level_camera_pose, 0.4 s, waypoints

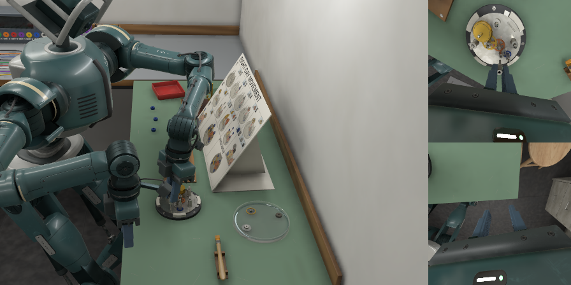R -154 794 819, 0 100 0, 26 0 -96, 40. L -71 873 1058, -11 99 -9, 60 -1 -80, 11. Base. Camera 935, 3 55 84, 100 -5 0
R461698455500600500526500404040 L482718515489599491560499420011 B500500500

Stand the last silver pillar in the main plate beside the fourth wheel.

L483720514489599491560500420000
